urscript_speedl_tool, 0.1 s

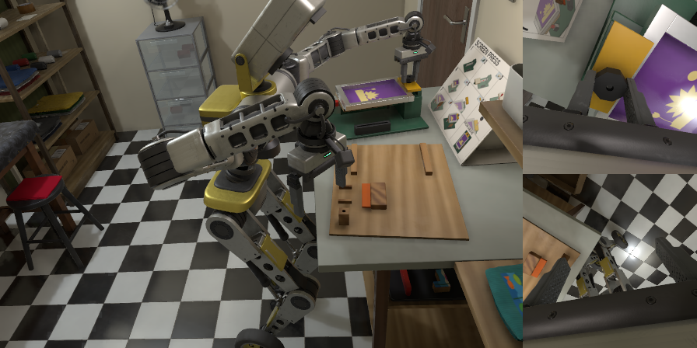R 48 526 647, 0 100 1, -76 1 -65, 110. L 471 688 1486, -1 100 0, -96 0 -28, 36. Base. Camera 836, -8 58 81, 99 13 0

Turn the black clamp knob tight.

speedl(in_tool([0.000, 0.000, 0.000, 0.00, 0.00, 0.00]), a=5) # right
rq_move(0) # right
speedl(in_tool([0.000, 0.000, 0.000, 0.01, -0.01, 2.10]), a=5) # left
rq_move(194) # left
set_base([0.000, 0.000, 0.00])
